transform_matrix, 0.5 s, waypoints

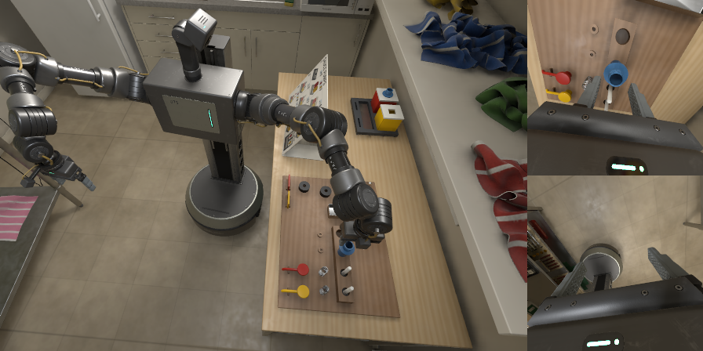R 511 -301 153, 0 0 -100, 0 -100 0, 110. L 509 667 148, 0 0 -100, -14 99 0, 50. Base. Camera 834 434 949, -54 -10 -84, -21 98 2
right matrix: 1.000 -0.001 -0.001 0.511 -0.001 -1.000 0.000 -0.301 -0.001 0.000 -1.000 0.153; gripper: 0.110
left matrix: -0.990 -0.139 0.000 0.509 -0.139 0.990 0.002 0.667 -0.001 0.002 -1.000 0.148; gripper: 0.050
base: 0.000 0.000 0.000

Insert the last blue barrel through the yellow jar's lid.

left matrix: -0.990 -0.139 0.000 0.506 -0.139 0.990 0.003 0.668 0.000 0.003 -1.000 0.112
